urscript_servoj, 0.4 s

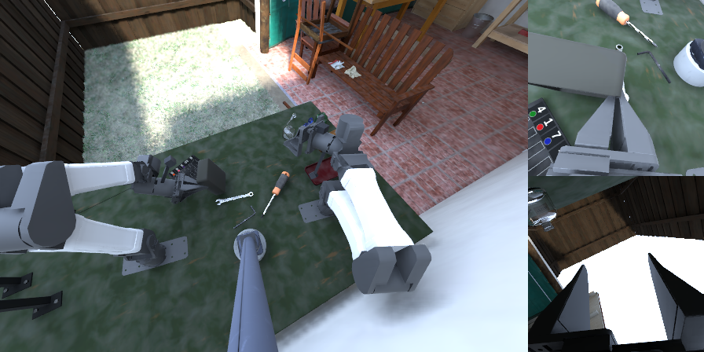R joints -13 -66 164 9 47 0, 288 -235 986, 84 50 -22, -47 86 20, 75. L joints 9 -5 149 38 29 88, 217 102 937, -15 -86 -48, -99 17 1, 2. Camera -96 -18 1478, 48 -13 -87, -27 -96 0
servoj([-0.2303, -1.1518, 2.8646, 0.1587, 0.8238, -0.0046]) # right
rq_move(0) # right
servoj([0.1591, -0.0809, 2.5961, 0.6590, 0.5041, 1.5431]) # left
rq_move(247) # left

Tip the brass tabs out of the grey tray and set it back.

servoj([0.1998, 0.0762, 2.5797, 0.5748, 0.3838, 1.4897]) # left
rq_move(255) # left
